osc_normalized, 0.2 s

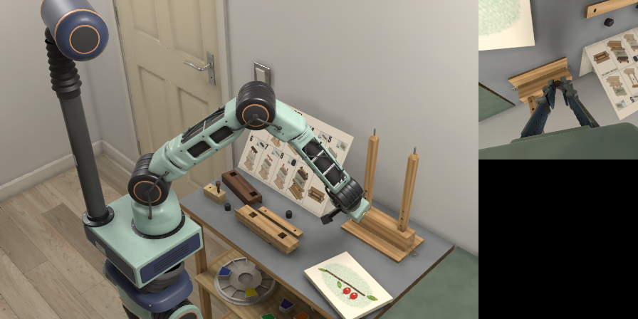R 538 -290 151, 54 27 -79, -10 96 26, 15. Base. Camera -599 -1084 1350, 53 61 -58, 74 -68 -4

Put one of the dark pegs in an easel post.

[0.063, -0.263, -0.063, 0.121, -0.123, -0.118, 1.00, 0.000, 0.000, 0.000]
